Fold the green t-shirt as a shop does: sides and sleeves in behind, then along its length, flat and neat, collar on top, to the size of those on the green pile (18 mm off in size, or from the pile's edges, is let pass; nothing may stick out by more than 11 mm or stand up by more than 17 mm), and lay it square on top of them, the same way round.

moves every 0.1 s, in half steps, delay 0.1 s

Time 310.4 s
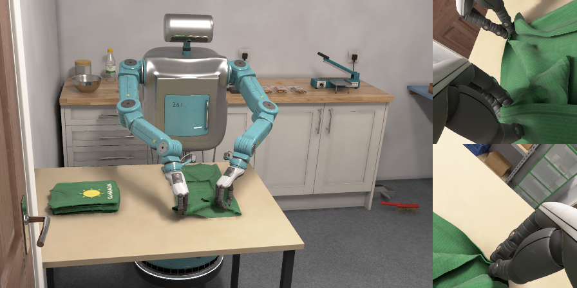C520 R481708634508600502525500403000t514535626i521549625m504548626e425646712 L518710654505599490561505579016t515471624i521439626m504439626e558650742

Lt500496500i500506500m500506500
Lt500495500i500507499m500507499
Lt500495500i500507499m500507499
Lt500495500i500506500m500506500
Lt500495500i500505500m500505500
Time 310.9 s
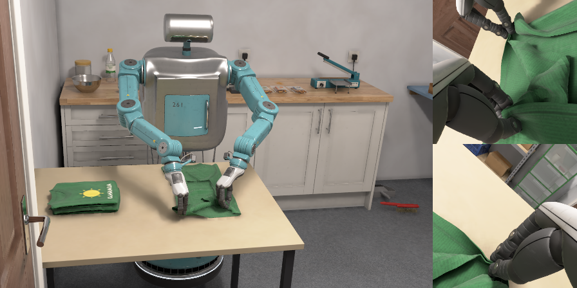C520 R481708634508600502525500403000t514535626i521549625m504548626e425646712 L518710654505599490561505579001t515464625i521448626m504449626e558650742

Lt500494500i500505499m500504500
Lt500493499
hold
Lt501488496i499508497m501505497
Lt501483494i499511495m501507496
Lt501482494i498512495
Li498512495
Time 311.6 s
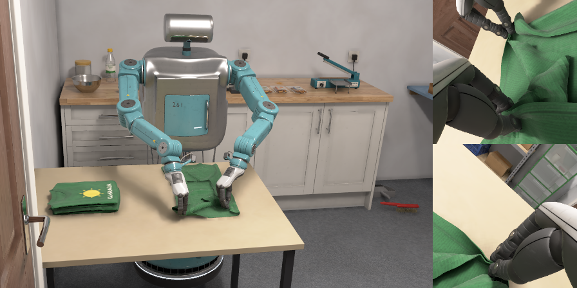C520 R481708634508600502525500403000t514535626i521549625m504548626e425646712 L518710654505599490561505579000t516463625i522449626m504451626e558650742

hold
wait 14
L503490500
L507480499
L510474499
L511472498
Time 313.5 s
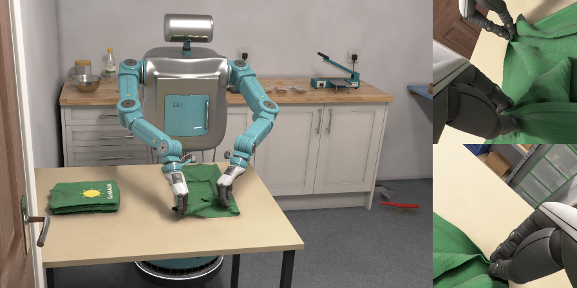C520 R481708634508600502525500403000t514535626i521549625m504548626e425646712 L519707654505599490561505579000t515463625i522449626m504452626e560648742

L513470499
L516472499
L518476499
L520478498501500501500
L524480500504498502500
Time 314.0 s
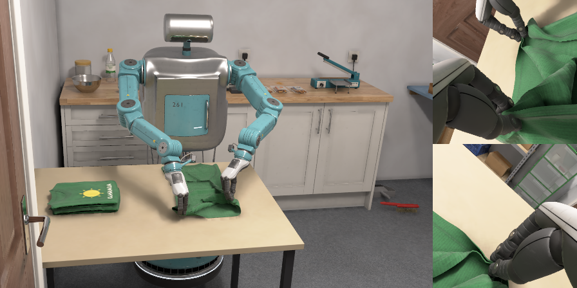C520 R481708634508600502525500403000t514535626i521549625m504548626e425646712 L523700654505599490561505579000t515463625i522449626m504452626e563645743

L528484498
L531486498504496502500
L534488498506496500500
L535490500506496500500
L535494500506496500500
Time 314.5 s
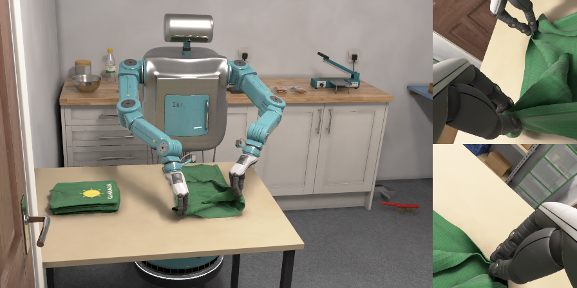C520 R481708634508600502525500403000t514535626i521549625m504548626e425646712 L531697654504600494558502581000t515463625i522449626m504452626e565643743

L535496500506496500500
L531498501506496500500
L528504501504496499500
L525510501503496497500
L525514501503496497500
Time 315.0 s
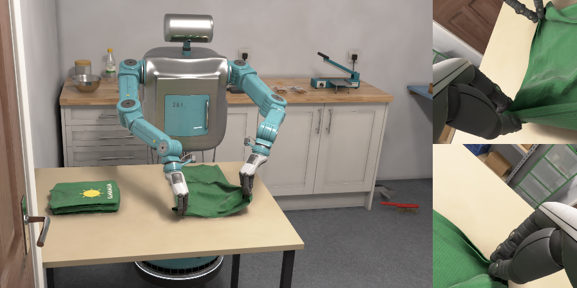C520 R481708634508600502525500403000t514535626i521549625m504548626e425646712 L539696654505600499555499583000t515463625i522449626m504452626e566642743

L524516502503496497500
L520516501
L517516501501498499500
L514516501501498499500
L514514501501498499500
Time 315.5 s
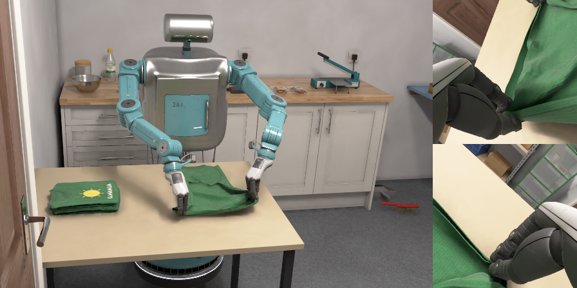C520 R481708634508600502525500403000t514535626i521549625m504548626e425646712 L545700654506600501553496585000t515463625i522449626m504452626e566644743

L508508500501498499500
hold
hold
L500500500
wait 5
L501506501
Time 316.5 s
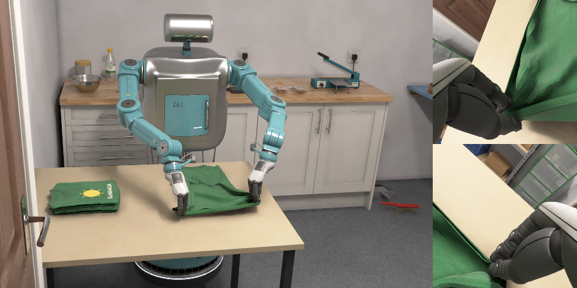C520 R481708634508600502525500403000t514535626i521549625m504548626e425646712 L546702654507600502552495585000t515463625i522449626m504452626e565644743

L503512506499498501500e511502506
L504518507497496503500
L504520507497496503500
L504522510497496503500
L504520510496496501500
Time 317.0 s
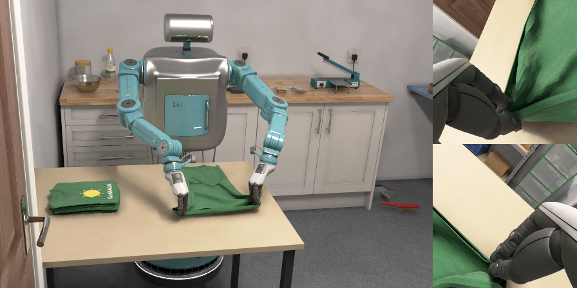C520 R481708634508600502525500403000t514535626i521549625m504548626e425646712 L547706656505600500550498587000t515463625i522449626m504452626e568646746

L504518507496496501500
L503514506
L501508501499498501500
L501504501
hold
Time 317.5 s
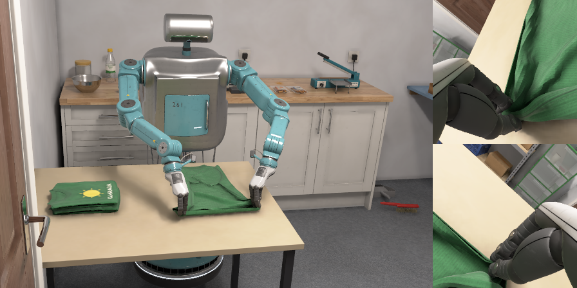C520 R481708634508600502525500403000t514535626i521549625m504548626e425646712 L547709657504600498548500588000t515463625i522449626m504452626e570648748

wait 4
Lt501485495i499510497m501504498
Lt500497498i500498500m500493500
Lt500510499i499485501m500485500
Lt500514499i500479500m500482500
Lt500515500i499480499m500487499
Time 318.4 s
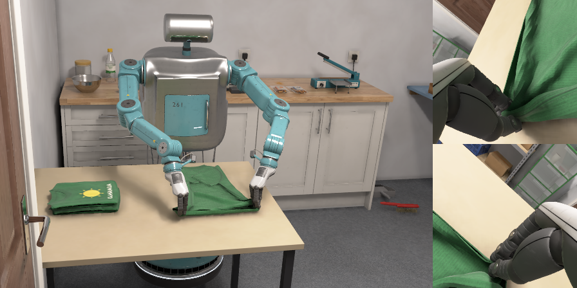C520 R481708634508600502525500403000t514535626i521549625m504548626e425646712 L547709657504600498548500588010t516467624i521443627m504441626e570648748

Lt500508500i500489499m500490500
Lm500494500
hold
hold
hold
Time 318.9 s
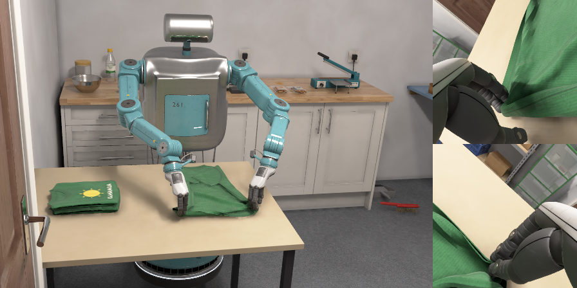C520 R481708634508600502525500403000t514535626i521549625m504548626e425646712 L547709657504600498548500588036t516479624i521428626m504428626e570648748

hold
L501500501
hold
L501500501
hold
L501500501
L501498501
L503496500
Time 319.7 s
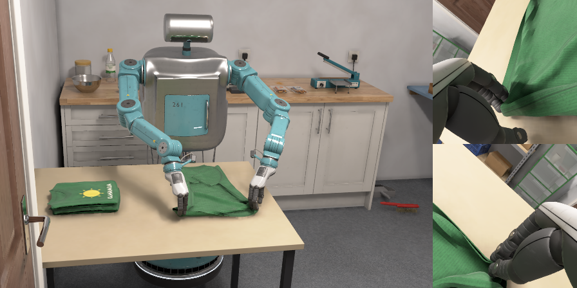C520 R481708634508600502525500403000t514535626i521549625m504548626e425646712 L548709658504600498548500588036t516479624i521428626m504428626e571648748

L503490500
L503486500
L503482500
L501480501
L501480499499498501500
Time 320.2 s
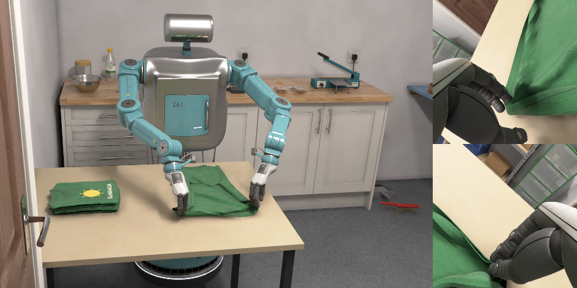C520 R481708634508600502525500403000t514535626i521549625m504548626e425646712 L548706658504600498548500588036t516479624i521428626m504428626e572647748

L501480499494494503500
L501478499493492504500
L501478499491492502500
L502476496491490502500
L502474496491490505500
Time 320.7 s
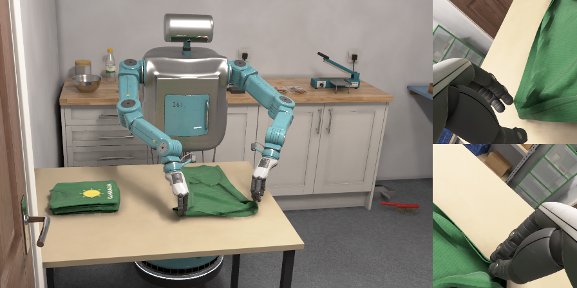C520 R481708634508600502525500403000t514535626i521549625m504548626e425646712 L549700657502600492542507591036t516479624i521428626m504428626e577645751

L502478496493494504500
hold
hold
hold
Rt502518494 L500494506501500501500t500497500i500503500m500503500
R501502499t502511496i500498499m500501499 L498488510t500494499i500504499m500502499
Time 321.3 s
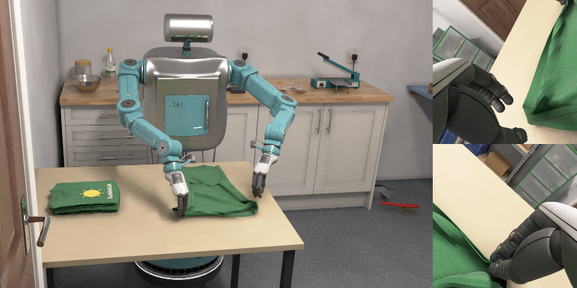C520 R481708634508600502525500403000t514535626i521549625m504548626e425646712 L549697656501599489539510591035t516478624i521428626m504428626e578645752

R502502496t501499498i501511501m500512500 L497484511t500498500i500502500m500502500e514486506
R502502496499500499500t501490499i500518501m500519500 L495484513501502501500
R499500496t501487499i500519499m500517500 L494484514
R499502496t500490500m500511500 L495484515501502501500
R499500496499500501500 L494486517
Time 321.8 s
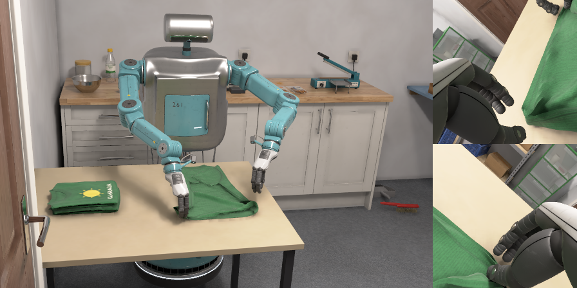C520 R481708633508600501525499403025t515526624i521566625m504566625e426646712 L547693660499599490540510591030t515476624i521430626m504431626e582642754

R502500496497500500500i500501500 L495488518500502503500
R500492494496498498500 L495488518
R500486494497496497500 L492488518501502501500
R499476493496496496500 L492488518501502501500
R499468493494496497500 L492488518
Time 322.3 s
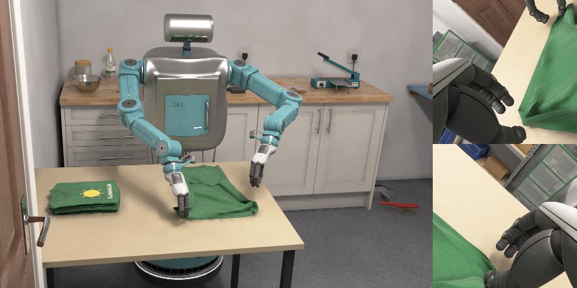C520 R481706632510600499526496404031t515524624i521569625m504569625e424645711 L546690664498599490541510590030t515476624i521430626m504431626e585642757

R499464496494496497500 L492490521501502501500
R497466497494494497500 L493492522501502501500
R496470501497490497500 L493494522501502501500
R493472507501486499500 L493496522501502501500
R488474517504484499500 L491498522501502501500
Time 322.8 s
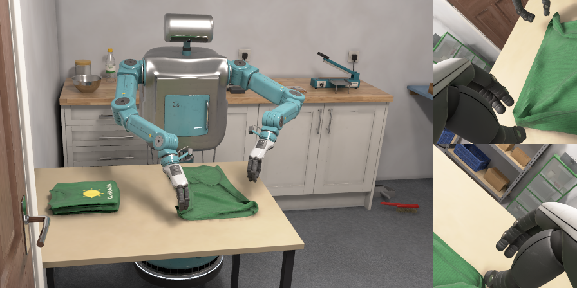C520 R481698631512599496532492406031t515524624i521569625m504569625e418643710 L544687670496600491543510590030t515476624i521430626m504431626e588641761

R482474522501484499500 L491498522501502501500
R479472527501484499500e443486498 L492498524501504501500
R477472535501484499500 L491500525503506500500
R476474542504484499500 L491502525503508500500
R473478547504484499500 L489502526504508502500
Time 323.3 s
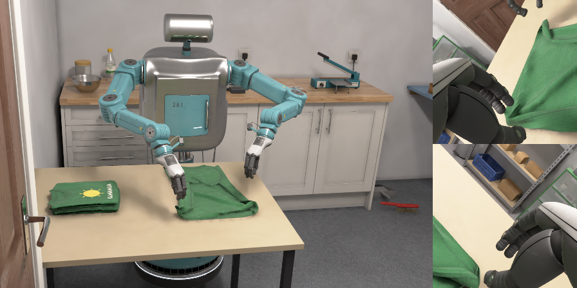C520 R476691638514599499545493411031t515524624i521569625m504569625e403640710 L542687676496600492546509588030t515476624i521430626m504431626e591641764

R473478550504484499500 L490500528504506502500
R474480551503484497500 L490500528503506500500
R474484551503484500500 L489500529503506500500
R475486553503484500500 L487500531504506502500
R478488553504484499500 L489498532504506502500
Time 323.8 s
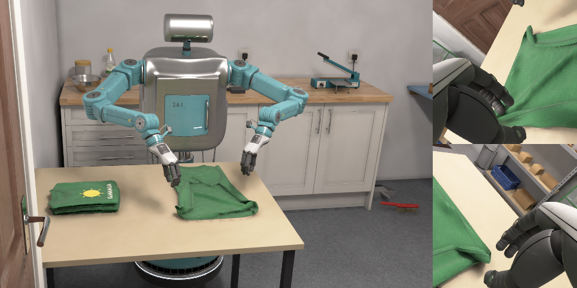C520 R469686652514599503558494418031t515524624i521569625m504569625e389639714 L539687684494600495551507586030t515476624i521430626m504431626e593641767

R480494552503484497500 L489500532503506500500
R484498550503484500500e463492516 L487500533503506500500
R485500552501484501500 L487500533503506500500
R487500553500484503500 L489500535504508502500
R485502555500484503500 L487502536504508502500
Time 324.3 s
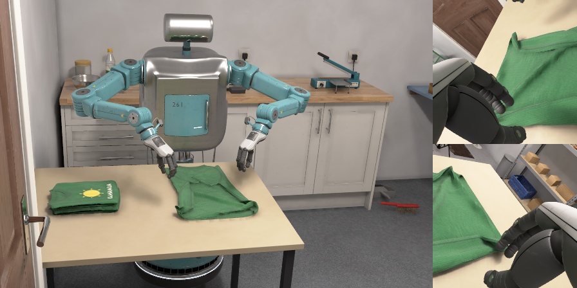C520 R465684665514599506568495427031t515524624i521569625m504569625e379638718 L536687692494600498555505583030t515476624i521430626m504431626e596641771

R484500556500484503500 L487500536503506500500e511492515
R484500559500484503500 L486500538503506500500e511490515
R485502560500484503500 L486498538504506502500
R483502562503484503500 L484500539504506502500
R483502564503484503500 L484500539503506500500
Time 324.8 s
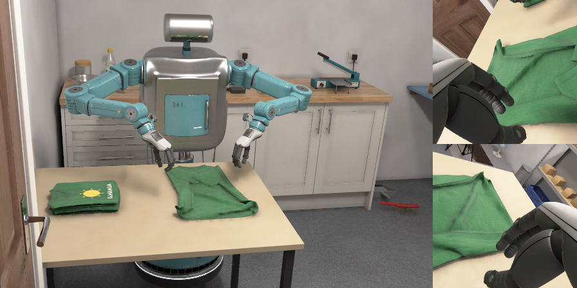C520 R461685681510599507578496438031t515524624i521569625m504569625e370638723 L533687702493600501560503580030t515476624i521430626m504431626e598639775

R485502566501484501500 L484500542503508500500
R485504566500484503500 L484500542504508502500
R483504567500486503500 L486500543504506502500
R483506570500486503500 L486500543503506500500
R483506573500484503500e471490524 L484500545503506500500
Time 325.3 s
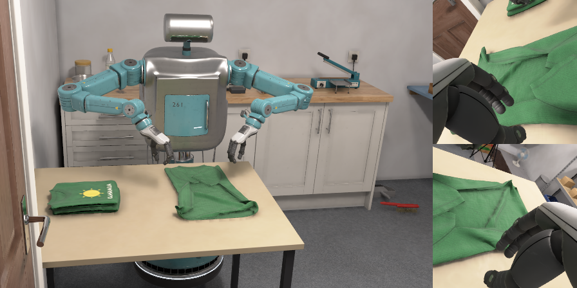C520 R456686698507599508586498449031t515524624i521569625m504569625e363637730 L529687713493600504565501576030t515476624i521430626m504431626e600639780

R483506573500484503500e475488523 L484500545504506502500
R486506567501486501500 L484500542504506502500
R490506545501490501500 L489500526
hold
hold
